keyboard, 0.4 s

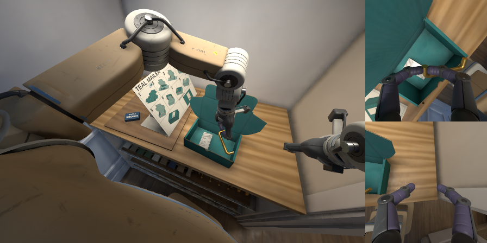R 356 324 157, 43 83 36, 86 -25 -45, 47, tips 0 -32 146, 0 31 147. L 177 442 314, 17 98 4, 20 1 -98, 5, tips 0 9 129, 0 -12 129. Base. Head 32 49. Camera 568, 0 76 65, 100 0 0

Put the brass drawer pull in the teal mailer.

L> d1 f8 w3 x5
